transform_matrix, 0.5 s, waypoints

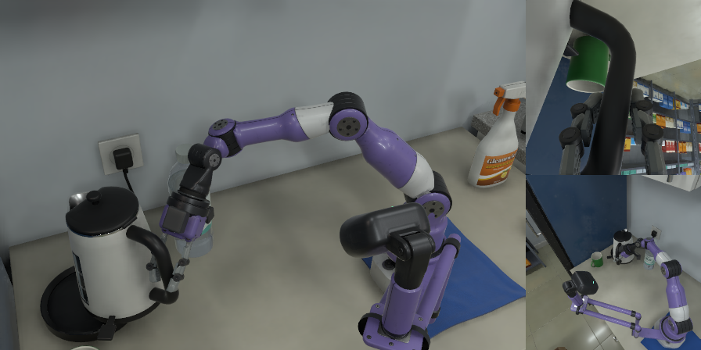R 367 313 162, 8 66 -75, -99 1 -10, 26. Camera 3 816 846, 28 -74 -62, -93 -36 1
matrix: 0.063 -0.995 0.082 0.367 -0.754 0.007 0.657 0.313 -0.654 -0.103 -0.750 0.162; gripper: 0.026

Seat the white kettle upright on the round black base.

matrix: -0.111 -0.958 0.265 0.437 -0.748 0.256 0.612 0.355 -0.654 -0.130 -0.745 0.158; gripper: 0.000
